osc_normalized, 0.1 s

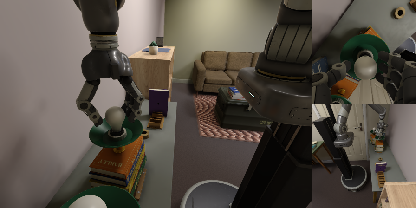R 556 201 290, 1 0 -100, -76 -65 -1, 65, tips 0 -43 175, 30 41 177, 0 46 178, -30 41 177. Base. Camera 385 532 510, 13 -88 -46, -99 -16 2

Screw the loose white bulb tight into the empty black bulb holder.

[-0.005, -0.002, 0.007, 0.000, 0.000, 0.000, 0.18, 0.000, 0.003, 0.006, 0.000, 0.000, 0.000, 0.000, 0.000, 0.000, 0.000, 0.000, 0.000, 0.000, 0.000, 0.000]
